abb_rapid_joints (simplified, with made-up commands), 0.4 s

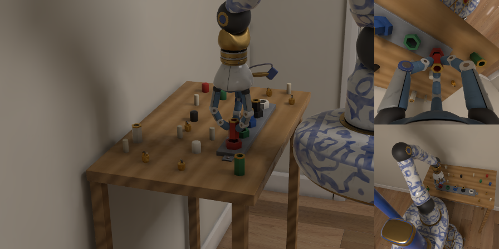R joints -52 23 -52 135 33 34 -116, 375 29 71, 1 0 -100, 0 100 0, 16, tips 0 -15 146, 15 8 146, -14 8 146. Torso joints 510. Base. Camera -12 1306 625, 34 -86 -38, -93 -35 -3
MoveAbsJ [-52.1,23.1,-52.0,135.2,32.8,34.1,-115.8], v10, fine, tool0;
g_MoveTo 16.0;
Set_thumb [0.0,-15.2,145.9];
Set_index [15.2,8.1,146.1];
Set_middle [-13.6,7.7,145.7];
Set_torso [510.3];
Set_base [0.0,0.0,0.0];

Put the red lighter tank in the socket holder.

MoveAbsJ [-49.5,24.5,-49.4,135.4,35.1,32.7,-118.0], v30, fine, tool0;
g_MoveTo 1.5;
Set_thumb [0.0,0.9,137.6];
Set_index [-4.2,-4.4,133.1];
Set_middle [6.3,-3.9,133.6];
Set_base [0.0,0.1,0.0];
